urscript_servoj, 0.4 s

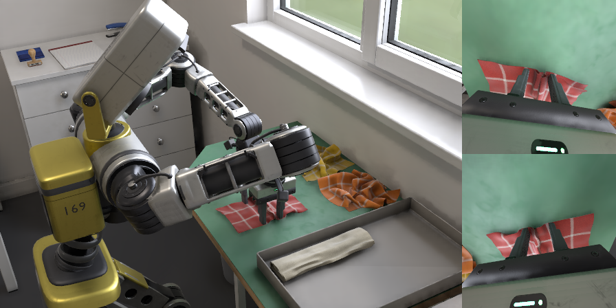R joints 111 24 -126 107 -75 55 162, 405 -74 14, 0 9 -100, -100 0 0, 39. L joints 99 21 -110 102 97 -67 -12, 406 29 15, 0 -9 -100, 100 0 0, 40. Torso joints 298. Base. Camera -151 -1078 875, 35 79 -50, 90 -44 -5
servoj([1.9428, 0.4132, -2.1944, 1.8617, -1.3122, 0.9602, 2.8355]) # right
rq_move(163) # right
servoj([1.7281, 0.3705, -1.9215, 1.7758, 1.6849, -1.1677, -0.2151]) # left
rq_move(163) # left
set_torso([0.298])
set_base([0.000, 0.000, 0.0000])

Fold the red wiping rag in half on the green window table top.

servoj([1.9399, 0.4118, -2.1966, 1.8610, -1.3153, 0.9568, 2.8367]) # right
rq_move(188) # right
servoj([1.7237, 0.3724, -1.9253, 1.7759, 1.6798, -1.1632, -0.2161]) # left
rq_move(187) # left
set_base([0.000, 0.000, -0.0003])
